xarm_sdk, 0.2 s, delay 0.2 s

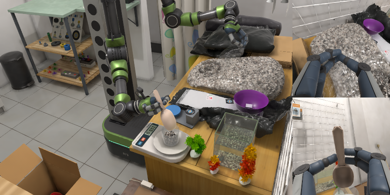R 502 -537 897, 81 -35 47, -38 -93 -3, 11, tips 0 -15 128, 12 13 130, -12 13 130. L 647 138 856, 66 -44 -61, -55 -83 0, 0, tips 0 -2 140, 12 -8 142, -12 -8 150. Base. Camera 880 -1224 1504, -44 68 -58, 87 48 -10
right.set_servo_cartesian([501.8, -536.8, 897.4, -3.8, -61.6, 161.3])
right.set_gripper_position(74)
right.move_thumb(0.0, -14.9, 128.2)
right.move_index(11.5, 13.1, 129.9)
right.move_middle(-11.5, 13.2, 129.7)
left.set_servo_cartesian([646.8, 137.5, 855.6, 179.8, -52.2, -33.4])
left.set_gripper_position(0)
left.move_thumb(0.0, -2.1, 140.3)
left.move_index(11.5, -8.0, 142.1)
left.move_middle(-11.5, -7.9, 150.4)
base.move(0.0, 0.0, 0.0)

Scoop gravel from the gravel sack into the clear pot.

right.set_servo_cartesian([501.8, -536.7, 897.5, -3.8, -61.6, 161.2])
right.set_gripper_position(0)
right.move_thumb(0.0, -1.7, 120.4)
right.move_index(11.5, 3.5, 124.8)
right.move_middle(-11.5, 2.8, 123.6)
left.set_servo_cartesian([646.9, 138.5, 855.6, 179.9, -52.1, -33.3])
left.move_thumb(0.0, -13.9, 134.0)
left.move_index(11.5, -4.0, 140.8)
left.move_middle(-11.5, 17.6, 136.7)
base.move(-0.2, -0.1, 0.0)
